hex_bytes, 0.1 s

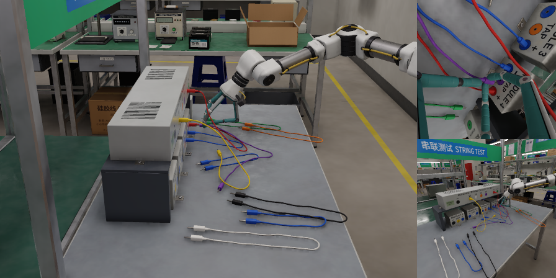R -12 630 1588, -58 82 3, -82 -58 3, 12, tips 0 -16 168, 10 3 197, -10 3 196. Base. Camera 1460, 0 40 92, 100 0 0

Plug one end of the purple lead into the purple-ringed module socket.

80A7F5805800800800FFF800800800800800800800800800800800800
